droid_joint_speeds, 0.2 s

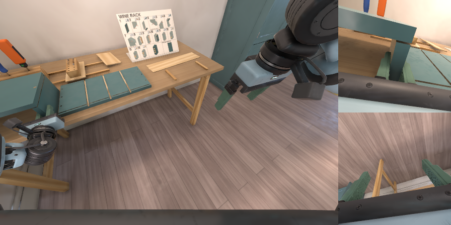R joints 118 44 -56 119 92 -112 52, 468 -196 189, 16 6 -99, -35 94 0, 110. L joints -37 108 27 115 -28 -81 -45, 552 533 54, 87 50 3, 50 -87 1, 18. Torso joints 283. Base. Head 0 50. Camera 229 0 419, 64 0 -77, 0 -100 0

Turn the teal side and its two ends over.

[0.00, -0.01, -0.01, -0.01, -0.01, 0.00, 0.00, 0.00, -0.07, 0.03, 0.00, -0.05, 0.02, 0.03, 0.09, 0.64, 0.000, 0.000, 0.000, 0.00, 0.00, 0.00]
